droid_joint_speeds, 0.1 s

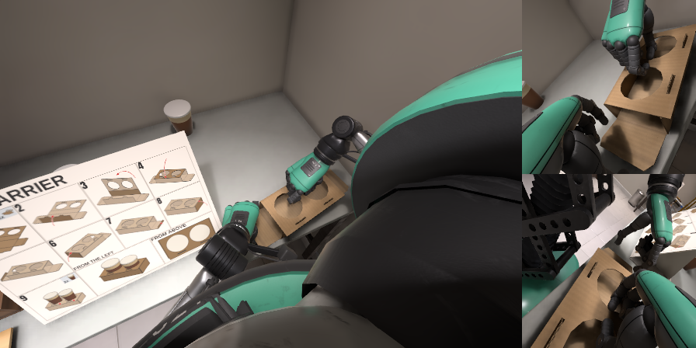R joints -27 29 23 117 74 -95 -91, 239 -313 49, 1 1 -100, 1 100 1, 4, tips 18 32 106, 18 59 108, 7 44 69, -10 41 61, -22 40 55. L joints 12 14 -72 114 -6 -65 37, 243 -155 51, 1 -14 -99, -74 66 -10, 45, tips 17 -5 122, 15 -87 122, 6 -43 75, -10 -40 66, -21 -39 59. Torso joints 328. Base. Head -36 54. Camera 79 -42 592, 44 -35 -83, -59 -81 3

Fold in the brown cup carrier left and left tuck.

[0.00, 0.00, 0.00, 0.01, 0.00, 0.00, 0.01, 0.99, 0.000, 0.000, 0.000, 0.000, 0.000, 0.000, 0.000, 0.000, 0.000, 0.000, 0.000, 0.000, 0.000, 0.000, 0.000, -0.27, 0.02, 0.09, 0.03, -0.38, 0.12, 0.43, 0.52, 0.000, 0.000, 0.000, 0.000, 0.000, 0.000, 0.000, 0.000, 0.000, 0.000, 0.000, 0.000, 0.000, 0.000, 0.000, 0.000, 0.000, 0.000, 0.00, 0.00, 0.00]
